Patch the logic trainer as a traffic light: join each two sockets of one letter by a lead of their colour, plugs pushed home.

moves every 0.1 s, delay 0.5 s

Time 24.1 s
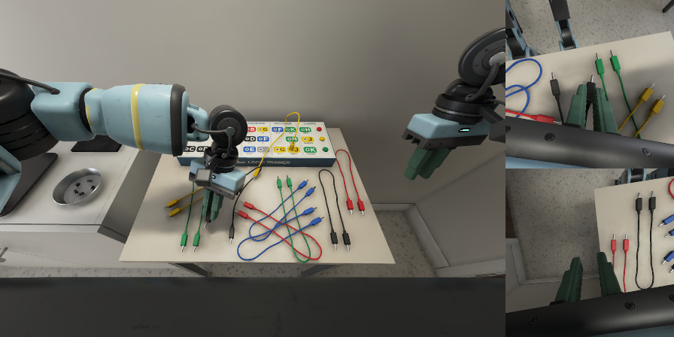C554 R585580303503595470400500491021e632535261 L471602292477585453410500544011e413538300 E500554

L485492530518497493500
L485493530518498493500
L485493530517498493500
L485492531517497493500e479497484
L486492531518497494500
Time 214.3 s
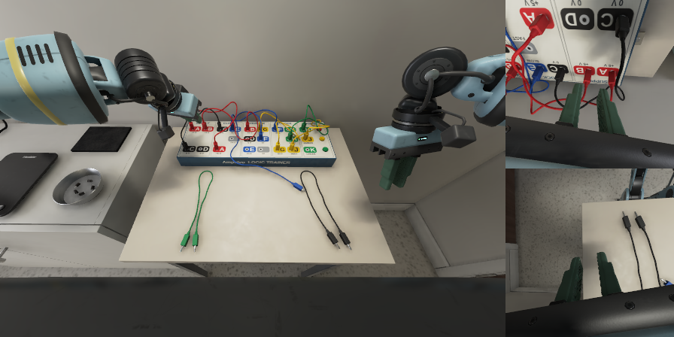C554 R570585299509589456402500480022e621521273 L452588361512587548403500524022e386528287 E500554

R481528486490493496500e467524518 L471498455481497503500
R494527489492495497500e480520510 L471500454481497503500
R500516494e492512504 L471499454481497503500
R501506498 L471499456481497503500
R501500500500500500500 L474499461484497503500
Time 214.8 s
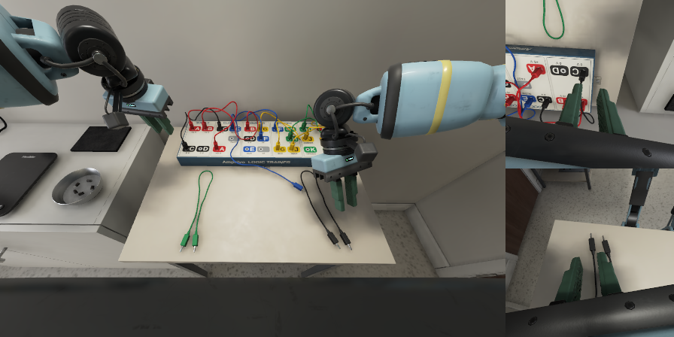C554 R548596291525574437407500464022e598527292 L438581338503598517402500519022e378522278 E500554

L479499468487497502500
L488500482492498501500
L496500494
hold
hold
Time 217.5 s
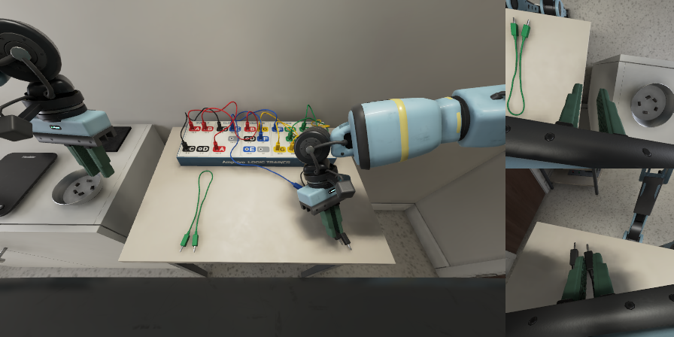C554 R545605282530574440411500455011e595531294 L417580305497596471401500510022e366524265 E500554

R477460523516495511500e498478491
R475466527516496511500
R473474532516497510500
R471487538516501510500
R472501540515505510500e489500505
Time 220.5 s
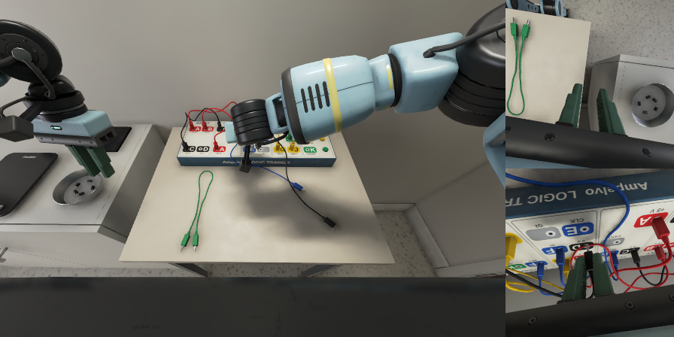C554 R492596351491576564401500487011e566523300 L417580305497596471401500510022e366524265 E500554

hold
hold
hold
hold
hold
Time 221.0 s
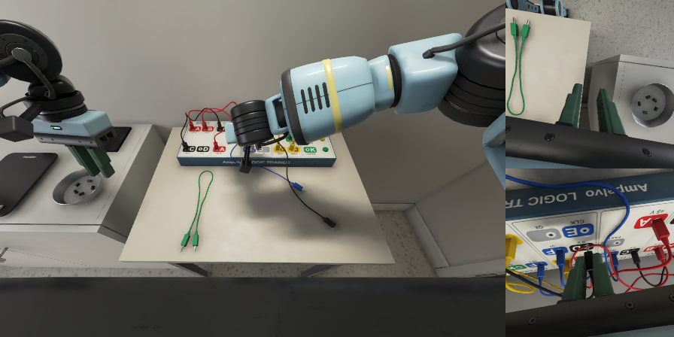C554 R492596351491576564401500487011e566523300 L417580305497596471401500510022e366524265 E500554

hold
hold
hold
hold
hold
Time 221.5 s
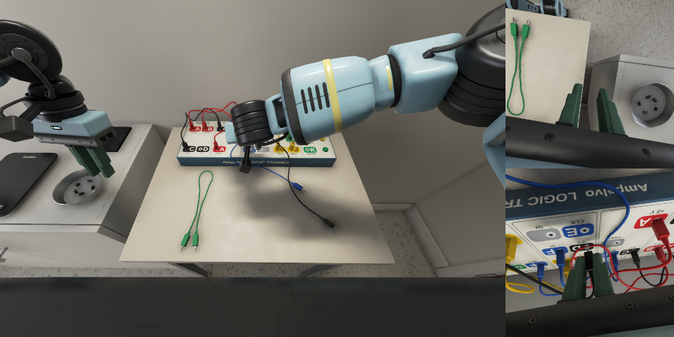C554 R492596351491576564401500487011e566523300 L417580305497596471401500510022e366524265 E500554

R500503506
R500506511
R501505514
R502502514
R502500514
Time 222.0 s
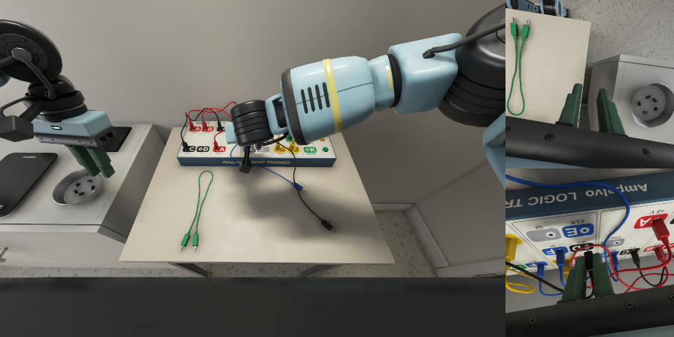C554 R492596351491576564401500487011e566523300 L417580305497596471401500510022e366524265 E500554

R502500515
R502500515501500500500
R502500512
R500499502
R499498492
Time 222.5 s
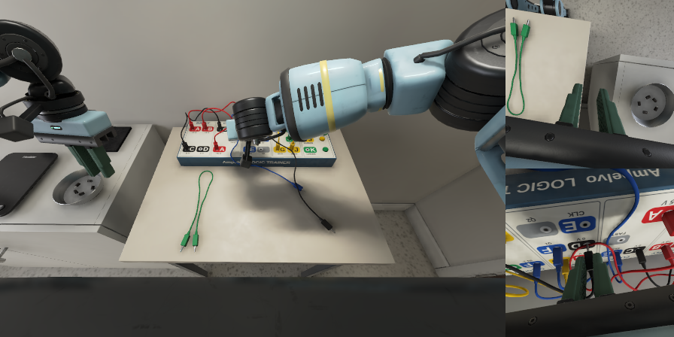C554 R493598356491576564401500487011e565525301 L417580305497596471401500510022e366524265 E500554

R498498487
R498497487
R499498491
R500500497
hold
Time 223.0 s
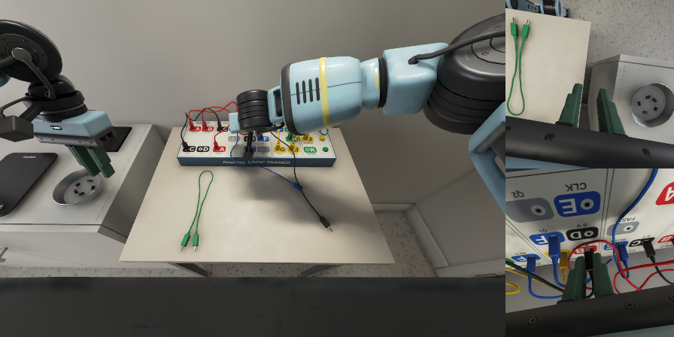C554 R493598362491576565401500487011e565526301 L417580305497596471401500510022e366524265 E500554

hold
R499503500e497499500
R499506500
R499508500
R499507499
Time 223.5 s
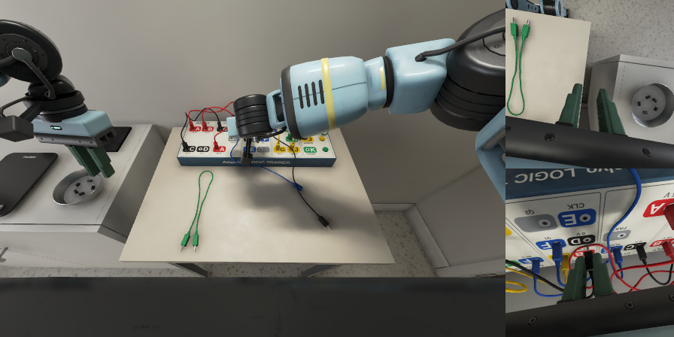C554 R493597357491576565401500487011e565525301 L417580305497596471401500510022e366524265 E500554

R500506500
hold
hold
hold
R500506501499500500500
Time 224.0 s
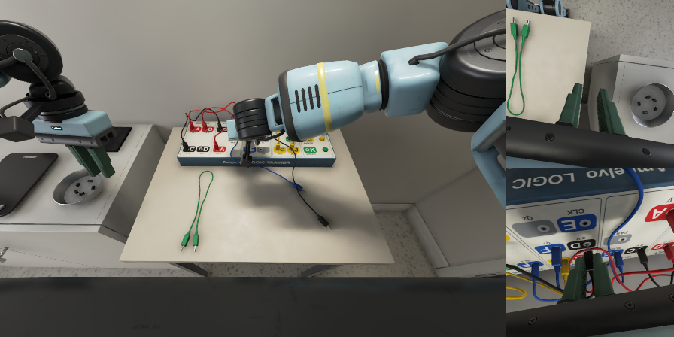C554 R493599357492576565401500487011e564525301 L417580305497596471401500510022e366524265 E500554

R499511501
R499514501499500500500
R500516501
R500514501
R500512501
R499506501
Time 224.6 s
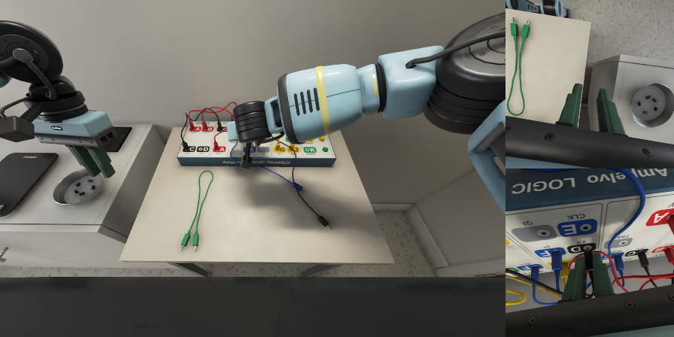C554 R492601357491576565401500487011e564527302 L417580305497596471401500510022e366524265 E500554

R499500500
R499499500499500500500
hold
hold
hold
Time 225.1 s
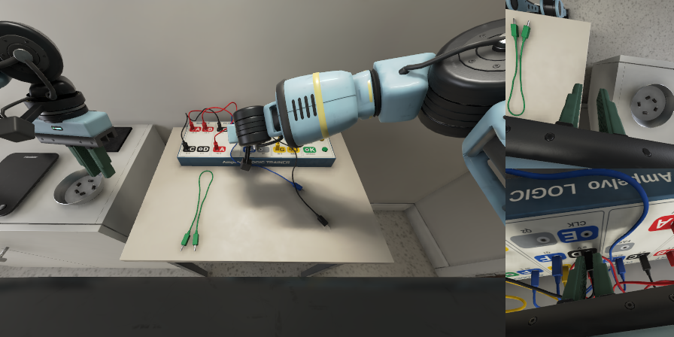C554 R492602358491575565401500487011e564528302 L417580305497596471401500510022e366524266 E500554

R499499500500499500511
hold
hold
hold
R501498499 L503501500499500500500
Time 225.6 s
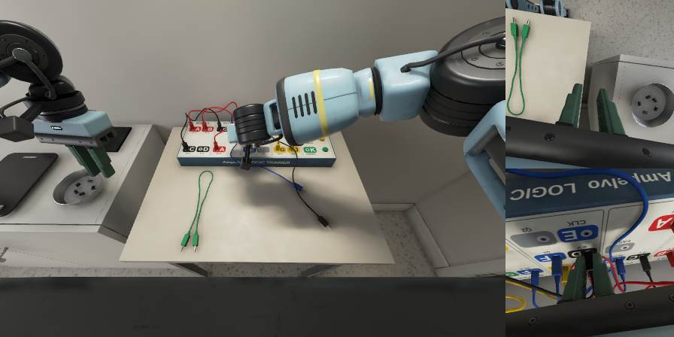C554 R492602357492576564401500487011e564527302 L417580305497596471401500510022e366524265 E500554

R502485491496501500500 L518503499497497500500
R505472483491501499500 L534505499495494500500
R513465476488501499500 L547507498494492500500
R523465471487501499500 L554508498493491500500e531495533
R535473470486500498500 L556509498493491500500
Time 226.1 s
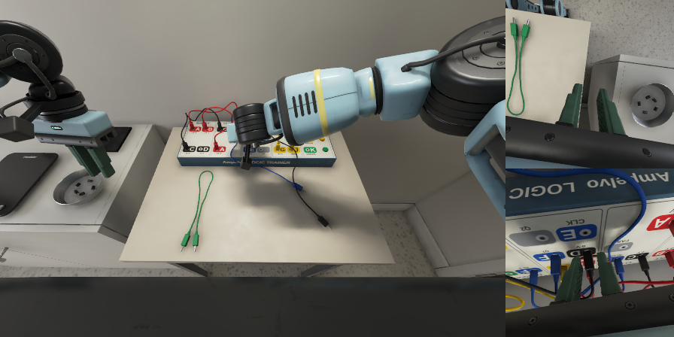C554 R492602357491576564401500486022e564527302 L417580305497596471401500510022e366524265 E500554

R544483471485500498500e541485486 L556508498493491499500
R550492473485501498500e544490484 L557509497493490499500
R552497474485501498500 L557509497493490499500
R553499475485501498500 L556509498493490498500e538506524
R553498475485501498500 L556509498493490498500
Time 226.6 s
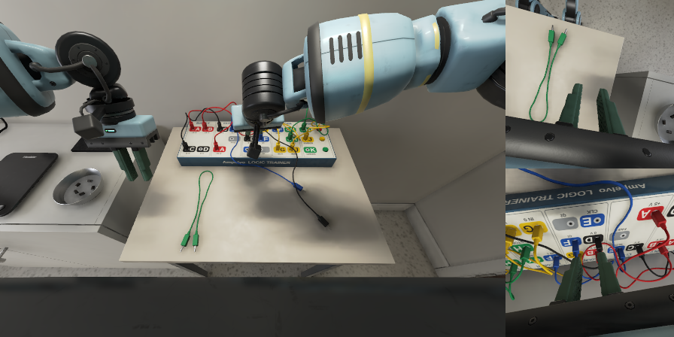C554 R500586345493586550401500488022e572516298 L439583304501592461400500498022e377523277 E500554

R553499475485501498500 L556508498493491498500
R554499475485501498500 L557509498493491497500
R554499476485501498500e535505475 L557509498493490497500e538513514
R553499475485501498500e532504474 L556508497493490497500e539512512
R553499474485501498500e530507474 L556508498494490497500e538515509
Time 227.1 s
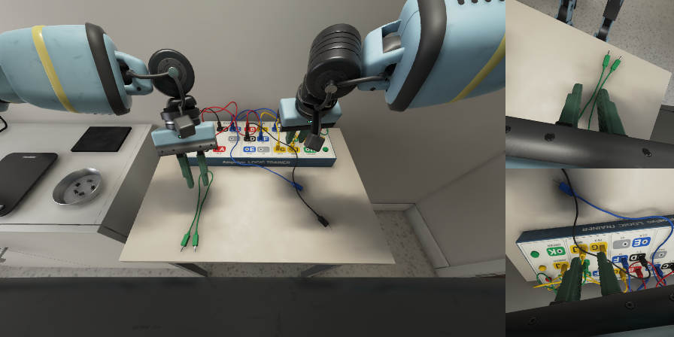C554 R526582331497597525401499488022e595512289 L470588303510586450402500480022e396525292 E500554

R553499475485501498500 L556509498494490496500e537518507
R554499476485501498500 L556509498493490496500e539518505
R552498476486501498500 L556510498493490496500
R546498478487501498500 L555514497494490496500
R537499482489500498500 L551520495495490496500
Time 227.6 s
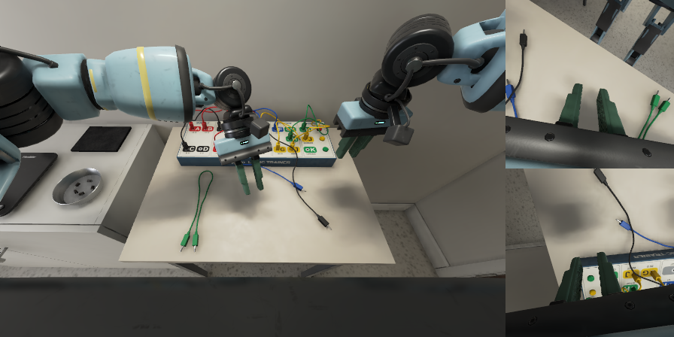C554 R554581318499600499401499490022e616515276 L501593302523578442407500463022e418532301 E500554

R521500490494500498500 L537525493496492496500
L521527493496494497500
R501500500 L508518496498497498500
L502507499
hold
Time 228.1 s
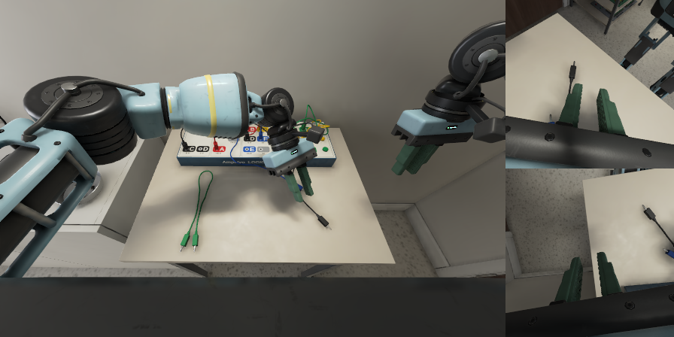C554 R581579305502597474400499491022e629521262 L531599300539569438416500446022e439543303 E500554

hold
hold
hold
L499500500
R500500501
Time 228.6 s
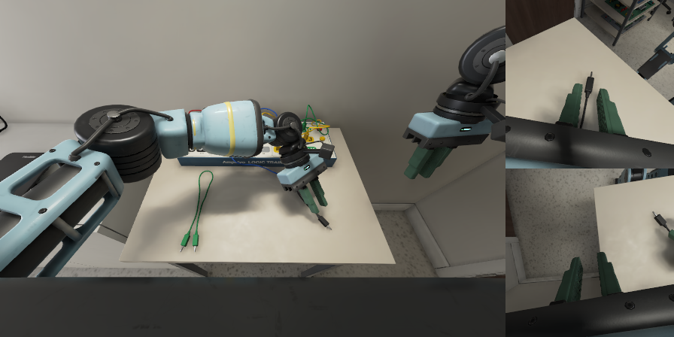C554 R584579304503596471400500491022e631522260 L540608297546564438420500440022e447552301 E500554

hold
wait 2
L505510493500501500500
L510519487500502500500
L511519486500502500500
L508515490e509505497
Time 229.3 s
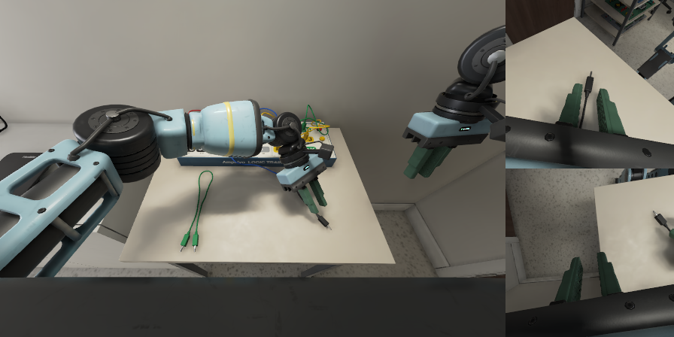C554 R584579304503596471400500491022e631522260 L540608297546564439420500440022e446552302 E500554

L504509494
hold
R500500500
L500502499500500500478
hold
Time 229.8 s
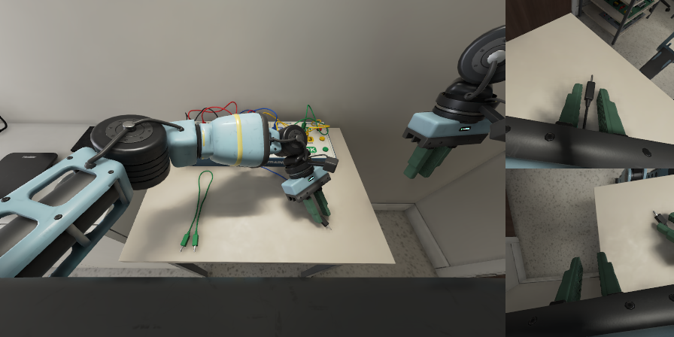C554 R584579304503596471400500491022e631522260 L543614293544564438418500442022e450556300 E500554

hold
hold
hold
hold
L500490501504501502500
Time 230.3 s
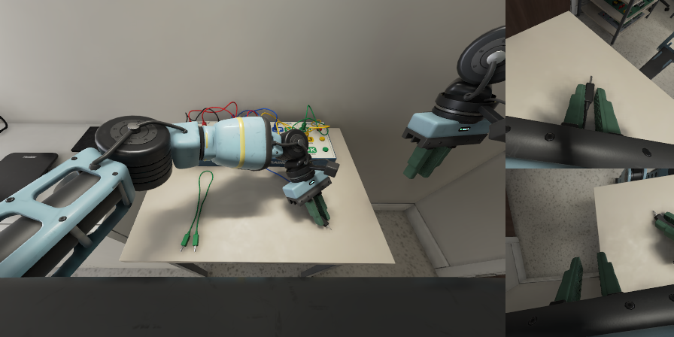C554 R584579304503596471400500491022e631522260 L543616292544564437418500443011e451557300 E500554

L498477502507502505500
L494463504511504507500
L488456506513506509500
L480457511514507509500
L473464516515507509500e492451498
Re499498501 L465473522515507508500e487458495
L460482524515507508500
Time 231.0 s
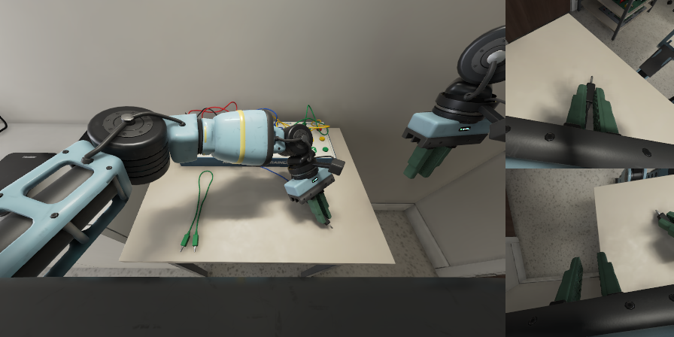C554 R584579304503596471400500491022e631522260 L543611292541569440417500444011e451551301 E500554

L457489527516507508500
L457493527516507508500
L457493527516507507500
L457493527516507506500e476475492
L457493526516507506500
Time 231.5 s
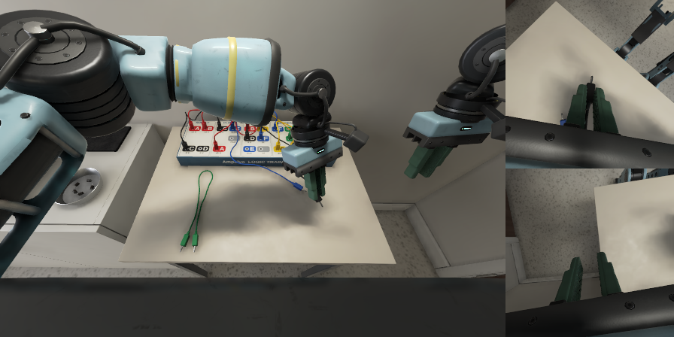C554 R584579304503596471400500491022e631522260 L531590300522588458411501454011e447525301 E500554

L457493527516507506500
L457494527517507505500
L457493527517507505500
L457493526517507504500
L457493526517507504500e465495489
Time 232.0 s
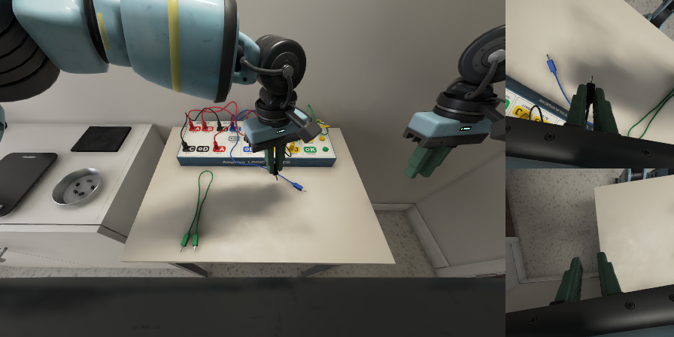C554 R584579304503596471400500491022e631521260 L508586314506599484406501466011e434511298 E500554

L457493527517507503500e462501489
L457494527517507503500e458510490
L458499527517507502500e459513489
L459508526518507502500e460520490
L468524520518506501500e466531495
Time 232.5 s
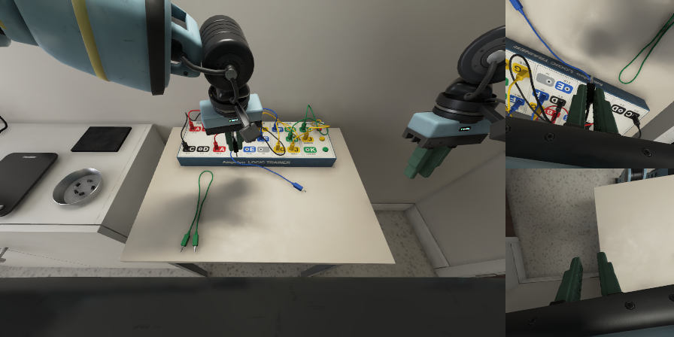C554 R584579304503596471400500491022e631522260 L484582329497599516402501480011e418503292 E500554

L479536514517506501500
L491536507513505501500
L498528502509503500500
L500516500
hold
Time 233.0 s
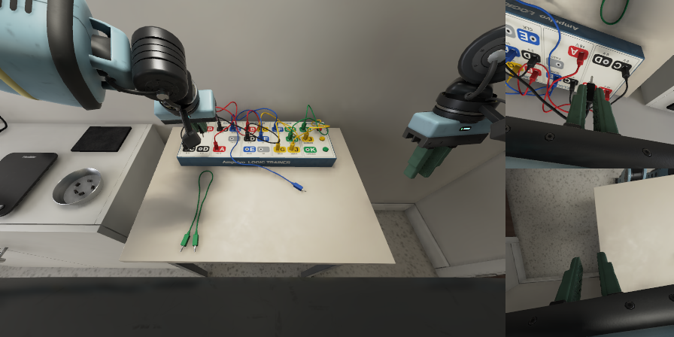C554 R584579304503596471400500491022e631522260 L461582343497588547400500494011e396508287 E500554

hold
L500504501
L500509502
L500511501
L500508500
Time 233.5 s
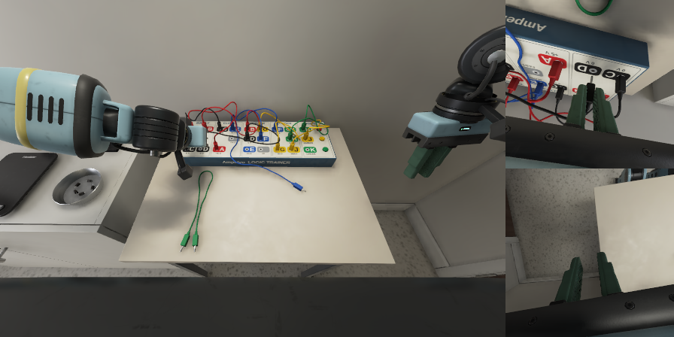C554 R584579304503596471400500491022e631521260 L455597347501577564400500501011e390522288 E500554

L500506500500500500500
hold
hold
L500508501
L500513501499500500500
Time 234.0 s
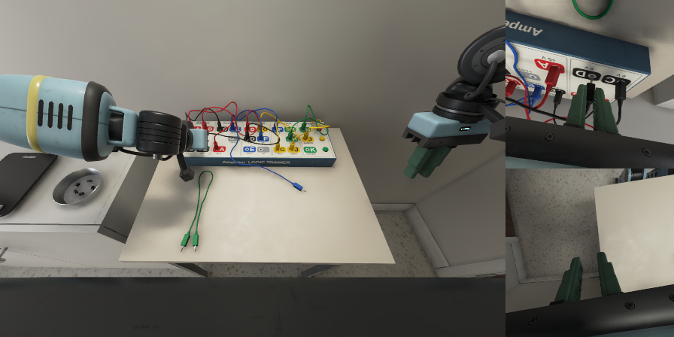C554 R584579304503596471400500491022e631521260 L455600347501577564400500501011e390523288 E500554

L500515502
L499517502498500500500
L499517502
L499512501
L499506501498500500500e502500501
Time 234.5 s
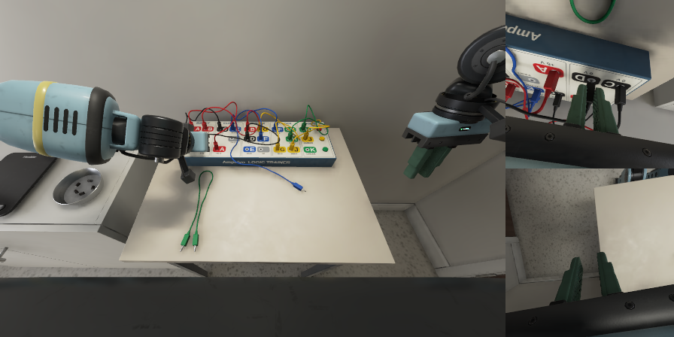C554 R584579304503596471400500491022e631522260 L455602347500577564400500501011e390525289 E500554

L499501501e502495500
L499499501499500500500
hold
hold
L500499501500500500511
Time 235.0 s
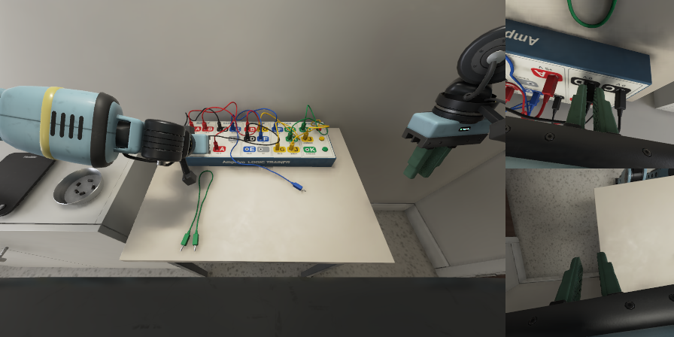C554 R584579304503596471400500491022e630522260 L455603347500576565400500501011e391526290 E500554

hold
hold
hold
L500494497497499500500
L500483493492499500500
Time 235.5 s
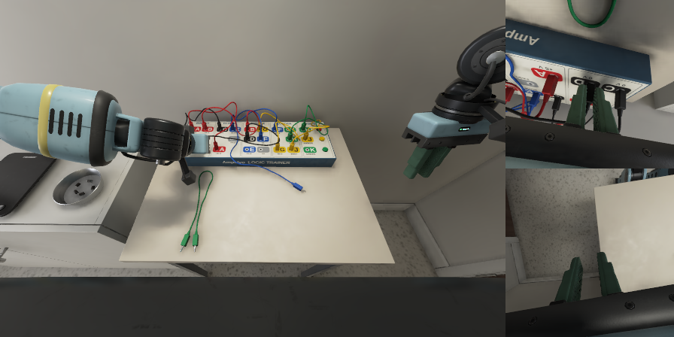C554 R584580304503596471400500491022e631522260 L455603347500577564400500501011e391525289 E500554

L501474490489496499500
L502471488487491499500
L506473487486488499500
L512476487486488499500
L517480486486488498500
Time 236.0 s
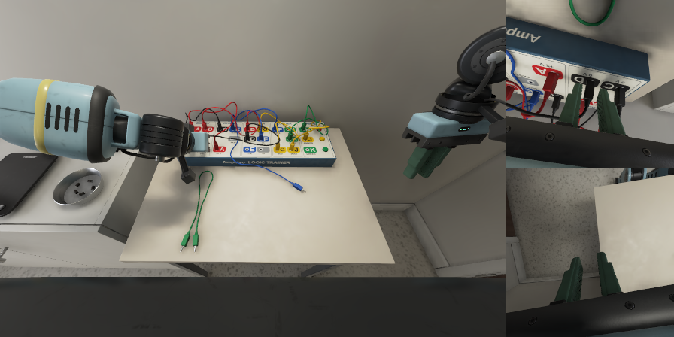C554 R584580304503596471400500491022e631522260 L455601346500579561400500500022e391524289 E500554

L522485486487487497500
L526491488487487497500e527493510
L528497490487487496500
L529500491487487495500
L529503491487488494500
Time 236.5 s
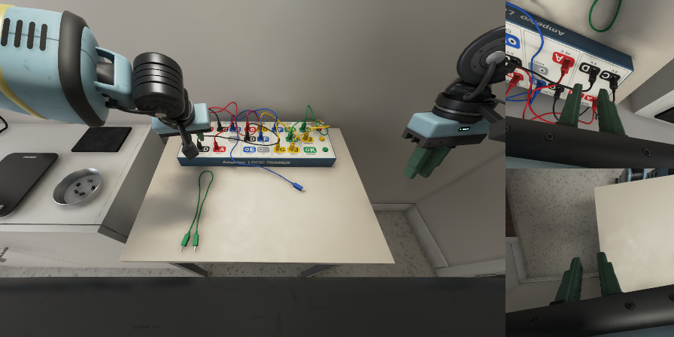C554 R584580304503596471400500491022e631522260 L459587340493592540402500482022e395513288 E500554

L530504492488488494500
L530504492489488494500
L529504492489487493500
L529504492489487492500
L529504493489488492500e514511506
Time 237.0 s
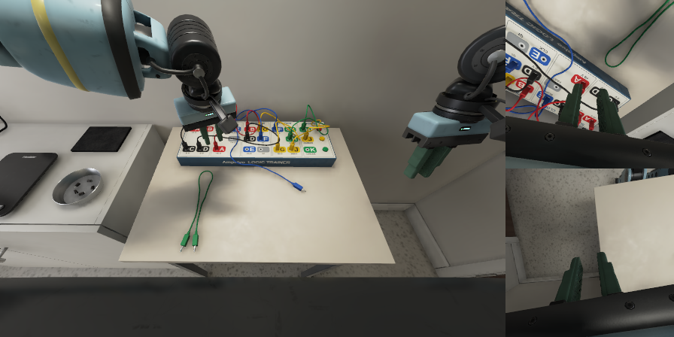C554 R584579304503596471400500491022e631521260 L474583334494599514409500459022e408511293 E500554

L530504493490488491500e513509505
L530504492490487490500
L530504492491487490500
L529505492491488490500
L529506492492488489500
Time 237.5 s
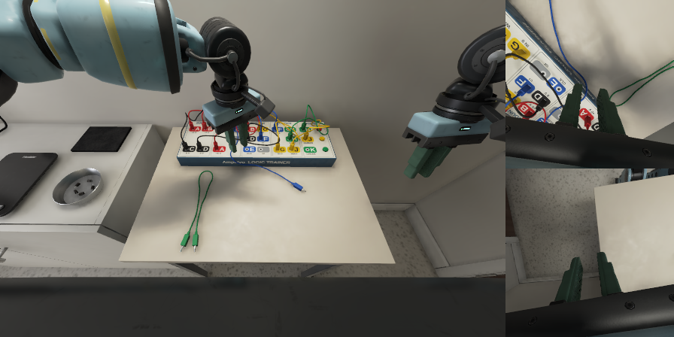C554 R584579304503596471400500491022e631521260 L490585329506600493421500438022e418517298 E500554

L529508492492488489500
L527511493493488489500
L525515494493487488500
L523518494493487487500
L519522495494487487500
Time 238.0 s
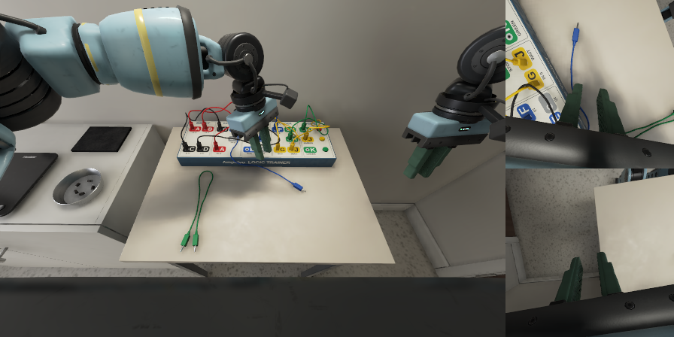C554 R584579304503596471400500491022e631522260 L506588325527594479438500422022e424524301 E500554

L513526497495487488500e489524499
L509527498496489489500
L506525499497491490500
L503519499498494493500
L501509500
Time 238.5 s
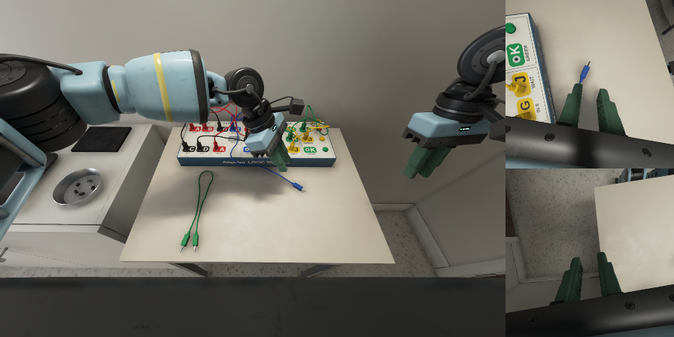C554 R584579304503596471400500491022e631522260 L520596321552582476458500409022e423536302 E500554

hold
hold
hold
L509510497500502500506
L517519495
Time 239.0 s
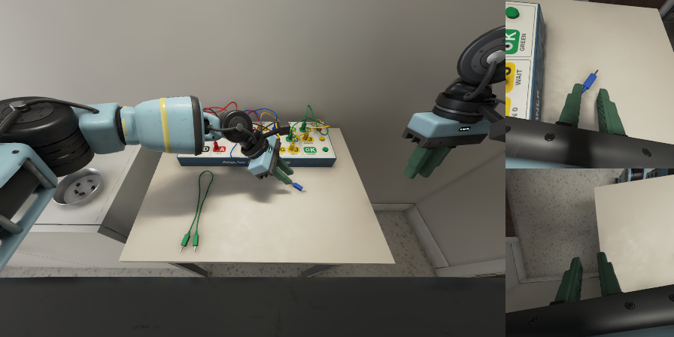C554 R584579304503596471400500491022e631522260 L524608320568571482474500403022e418549301 E500554

L518520495500501500500
L513514497
L507508498
hold
hold
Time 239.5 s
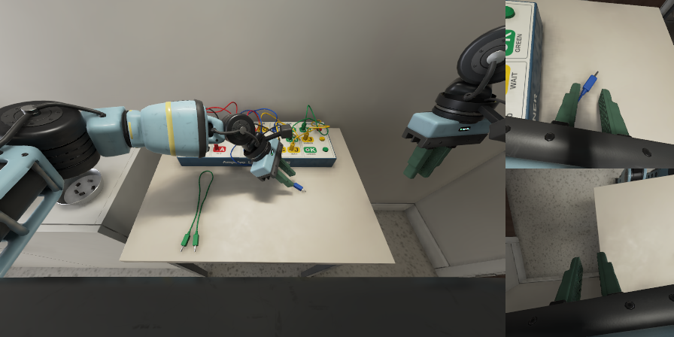C554 R584579304503596471400500491022e631522260 L527611319568571480472500404028e420550301 E500554

L500501500500501500472
hold
hold
hold
hold
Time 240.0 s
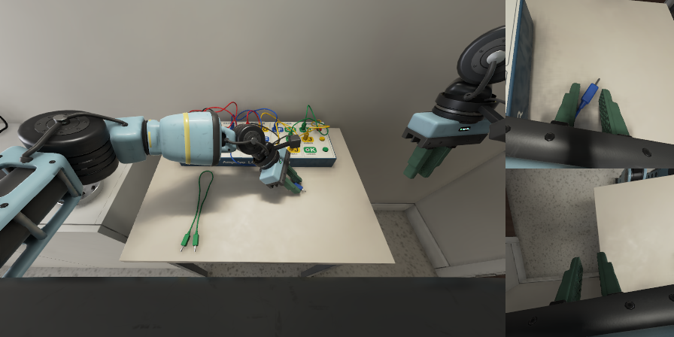C554 R584579304503596471400500491022e631522260 L531616318568571480472500404028e426555302 E500554

hold
L499493501502501505500
L498484501504503510500
L499477501505507512500
L498478500504511513500
L496477501505512513500
